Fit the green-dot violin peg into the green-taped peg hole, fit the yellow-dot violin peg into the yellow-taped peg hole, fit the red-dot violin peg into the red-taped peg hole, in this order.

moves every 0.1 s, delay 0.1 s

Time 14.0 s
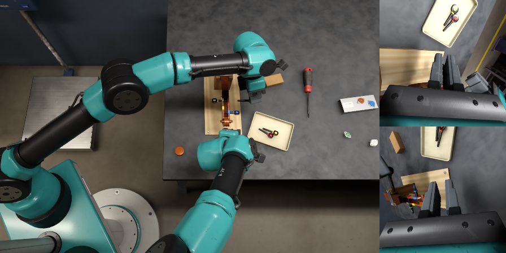C571 R544731319545577545500551414012 L560725354524590463508461408007

L494510519530504498500
L496518510521505497500
L496522505513504497500
L497518501
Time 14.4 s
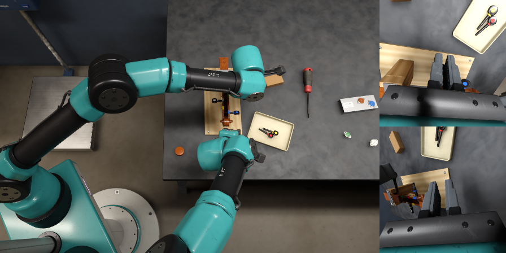C571 R544731319545577545500551414012 L557731361525597498502498400007

L498513500
hold
hold
hold
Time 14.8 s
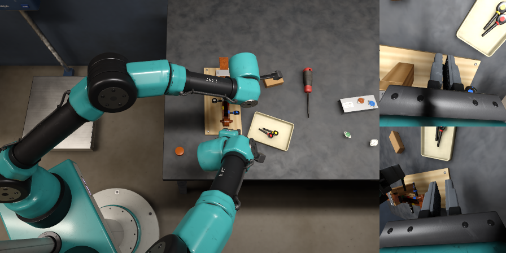C571 R544731319545577545500551414012 L556736361526597500501500400007

L500498499
L500496499500500499500
L500495499
L500496499500500499500
L500497499
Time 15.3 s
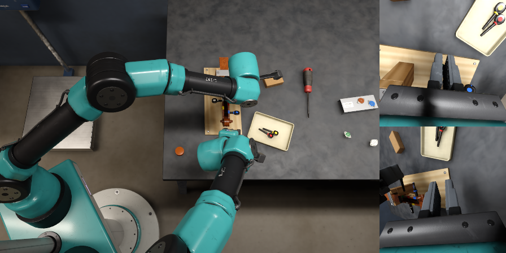C571 R544731319545577545500550414012 L556734360527596500501500400007

hold
hold
hold
L499500500
L497500499500499499500
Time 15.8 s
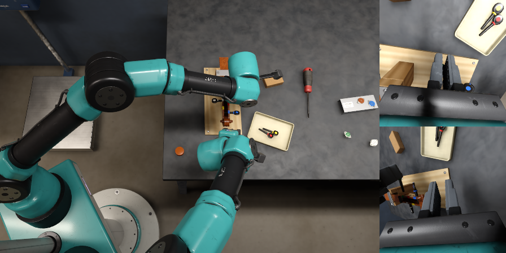C571 R544731319545577545500550414012 L556734360527596500501500400007

L495500499
L494500500
L494500500499500500500
L494500500498500500500
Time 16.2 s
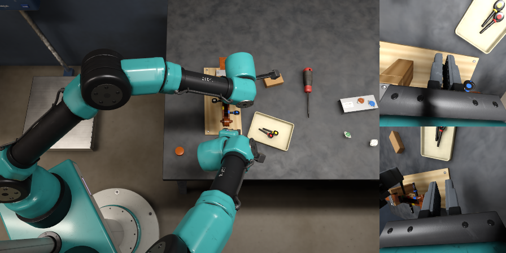C571 R544731319545577545500551414012 L554734360528596501502500400007

L495500500494500500500
L495500500489500500500
L495501500487500500500
L495501500486500500500
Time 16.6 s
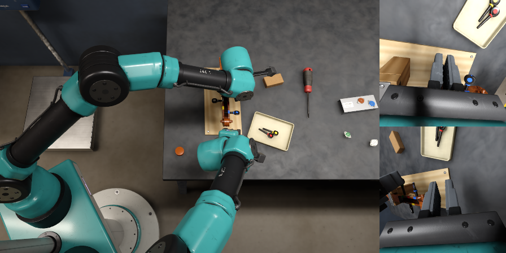C571 R544731319545577545500551414012 L552733360529595490502489401006

L495500499488500500500
L495500500491499500500
L495499499495500500500
L494500499
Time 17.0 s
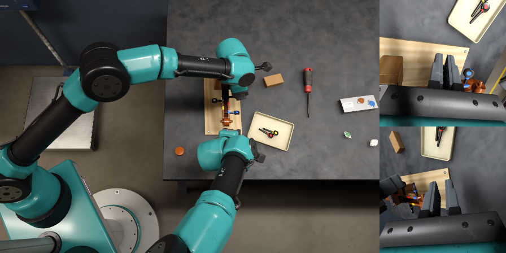C571 R544731319545577545500550414012 L550734360529592475502473404006

L493500500
L501500500
hold
R500500500
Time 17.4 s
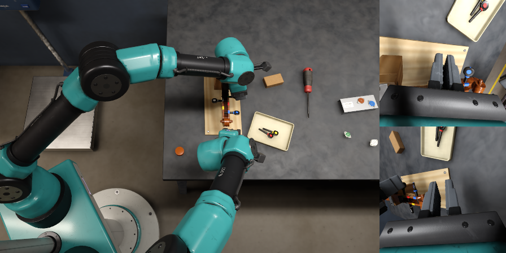C571 R544731319545577545500551414012 L550734360528592474501473404006

hold
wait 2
L497500499
L494500499501499500500
L493500499507499501500
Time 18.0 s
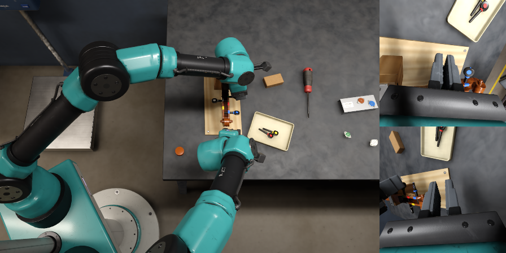C571 R544731319545577545500550414012 L550733360530592475501473404006

L493501499514500502500
R500500500 L493501499517500503500
L493501499518499503500
L492501499518499502500
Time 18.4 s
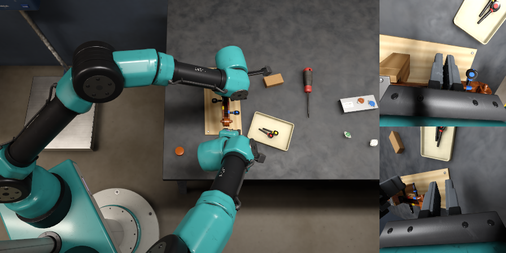C571 R544731319545577545500550414012 L549733360530595494501494400006

L492501499518499502500
L492501499518499503500
L492501499516499503500
L491501499503499502500
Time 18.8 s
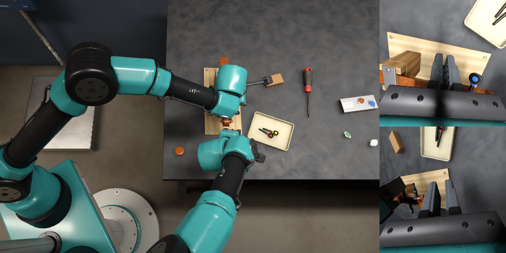C571 R544731319545577545500550414012 L549733360530593521502521402006

L491501499489499502500
L490502500482499503500
L491502500481499503500
R499500501 L491502499481500503500
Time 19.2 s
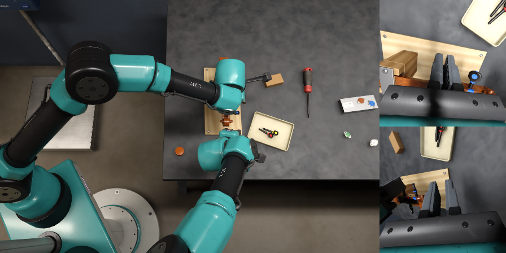C571 R544731319545577545500550414012 L548733360531595506502506400006

L491502500481500503500
L491502499481500503500
L492502499484501503500
L492502499496501503500
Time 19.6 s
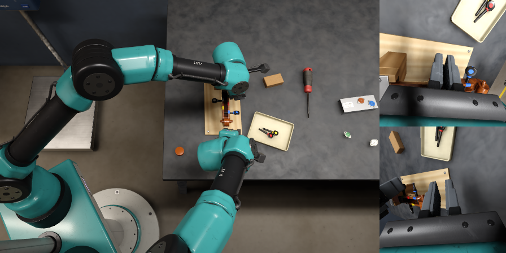C571 R544731319545577545500550414012 L548733360531593481502479402006

L492502499510500503500
L492502499516500503500
L492502499516500503500
L492502499511500503500
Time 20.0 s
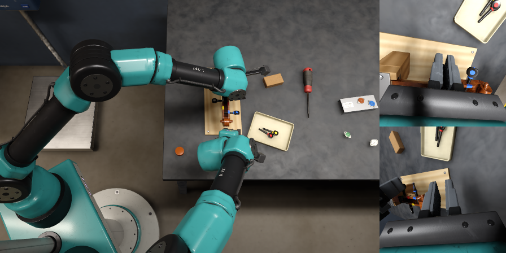C571 R544731319545577545500550414012 L548733360531595494502493400006

hold
hold
hold
L498502499
L502502499
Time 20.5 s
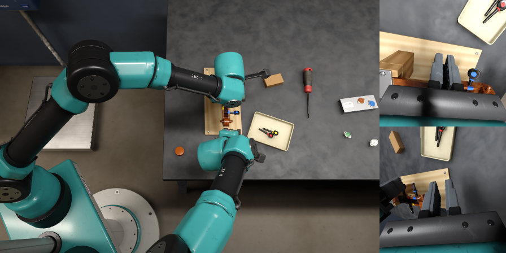C571 R544731319545577545500550414012 L548733360531595501502500400006

L503501499
hold
R500500500 L502501500
hold
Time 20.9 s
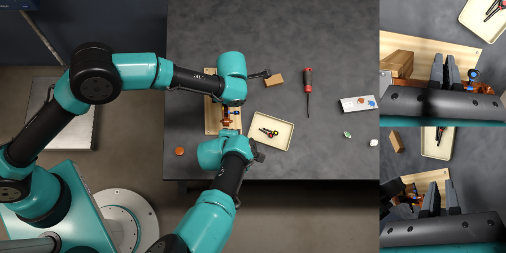C571 R544731319545577545500550414012 L548733360528596500502500400006

L500500500500500500500
R500500500
hold
L501500499
R500500500 L500500500
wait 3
L500500500500500500510
L500500500500500500507
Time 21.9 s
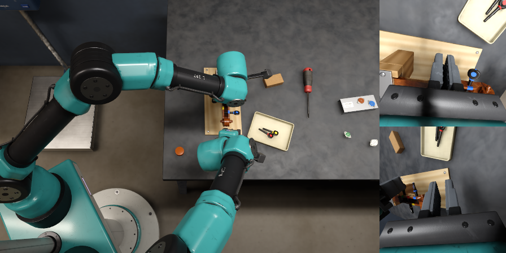C571 R544731319545577545500550414012 L548733360528596500502499400006

hold
hold
hold
L502493500
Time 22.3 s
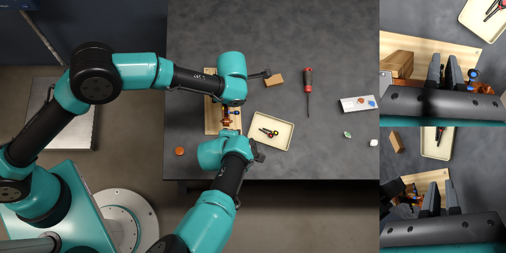C571 R544731319545577545500550414012 L548733360528596500502499400013

L505482499500499500500
R505500502499501499500 L494471499497493503500
R512502505497503499500 L474463500492483509500
R522505511493506498500 L459458499488477514500
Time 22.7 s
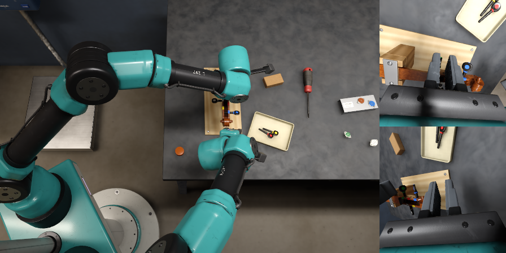C571 R545731320546577543499549413012 L546724360524597499510496401013

R533506515490508497500 L454460496487476516500
R540509520486511497500 L455462495488478516500
R542512522483514498500 L463469494491482513500
R536514523482515500500 L474478495494488510500
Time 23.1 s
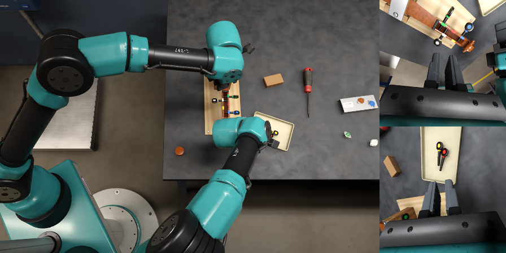C571 R560735327554581523488534407012 L528707358506599486544485411013

R528514521482515502500 L482485496495492507500
R517514517484513504500 L490492498497496505500
R507511513488510505500
R502509509491507505500
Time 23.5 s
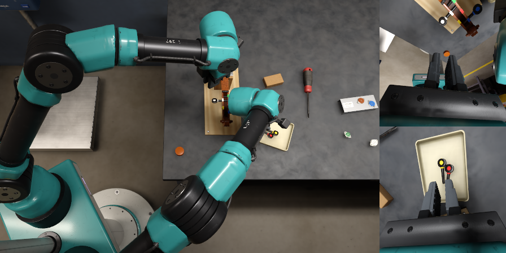C571 R571740335551585491468509406012 L521701357499598481554485417013

R499506506494505504500
R499503503
hold
R500500500500500500500
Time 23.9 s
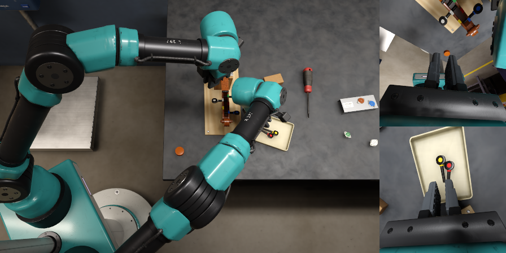C571 R571743337546587481462500408012 L521702357498598481554485417013

hold
R500500500500500500514
R506502498
R515506495
R524512491
R532515488499500500500 L500500500500499500500
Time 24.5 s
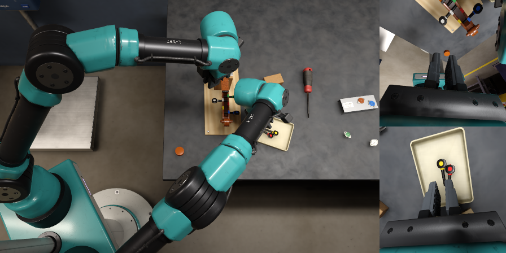C571 R574744336546587481462500408012 L521702357498598481554485417013

R531517487
R523518490
R514516493
R507514496
